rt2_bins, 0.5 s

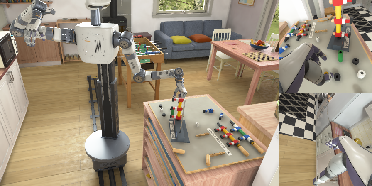R 359 -270 556, 0 0 -100, 100 0 0, 96, tips 15 -12 123, 21 106 124, 4 106 125, -13 107 122, -28 104 102. L 127 633 102, 33 -29 -90, -74 -68 -5, 26, tips 15 -18 124, 15 -75 126, 6 -44 74, -10 -41 66, -21 -39 60. Base. Camera 1520 584 932, -86 -15 -49, -18 98 2

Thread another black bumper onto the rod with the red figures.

0 128 128 128 128 128 128 0 128 128 128 128 128 128 128 128 128 128 128 128 128 128 128 119 117 100 126 131 150 186 128 128 128 128 128 128 128 128 128 128 128 128 128 128 128 128 128 128
